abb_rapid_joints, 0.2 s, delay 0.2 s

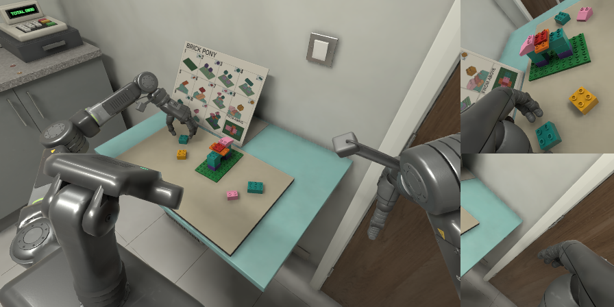R joints 147 65 -79 105 -82 106 -138, 421 -317 295, 0 0 -100, 100 0 0, 96, tips 15 -12 123, 21 106 124, 4 106 125, -13 107 122, -28 104 102. L joints 107 53 -81 65 117 -80 -54, 609 325 54, 0 0 -100, -39 92 0, 50, tips 15 -14 124, 24 -79 125, 6 -79 125, -10 -40 66, -21 -39 59. Torso joints 146. Base. Camera 58 -241 681, 61 39 -69, 53 -85 -1
T_ROB_R: MoveAbsJ [147.1,64.6,-78.9,105.0,-82.1,106.2,-138.1], vmax, fine, tool0;
T_ROB_R: g_MoveTo 96.0;
T_ROB_R: Set_thumb [14.9,-12.0,123.1];
T_ROB_R: Set_index [21.1,105.6,124.2];
T_ROB_R: Set_middle [3.9,106.3,125.3];
T_ROB_R: Set_ring [-12.5,106.7,121.6];
T_ROB_R: Set_little [-28.1,104.4,102.2];
T_ROB_L: MoveAbsJ [106.9,52.8,-81.3,65.4,117.2,-79.6,-54.5], vmax, fine, tool0;
T_ROB_L: g_MoveTo 50.3;
T_ROB_L: Set_thumb [14.6,-13.8,124.1];
T_ROB_L: Set_index [23.8,-79.1,125.3];
T_ROB_L: Set_middle [6.4,-79.1,125.4];
T_ROB_L: Set_ring [-9.7,-40.2,65.8];
T_ROB_L: Set_little [-21.0,-39.5,59.3];
Set_torso [145.6];
Set_base [0.0,0.0,0.0];

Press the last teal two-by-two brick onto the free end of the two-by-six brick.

T_ROB_L: MoveAbsJ [105.1,52.8,-81.2,65.7,116.9,-78.2,-55.1], vmax, fine, tool0;
T_ROB_L: g_MoveTo 40.0;
T_ROB_L: Set_thumb [14.6,-18.8,124.1];
T_ROB_L: Set_index [23.8,-74.1,125.3];
T_ROB_L: Set_middle [6.4,-74.1,125.4];
T_ROB_L: Set_little [-21.6,-39.5,58.9];
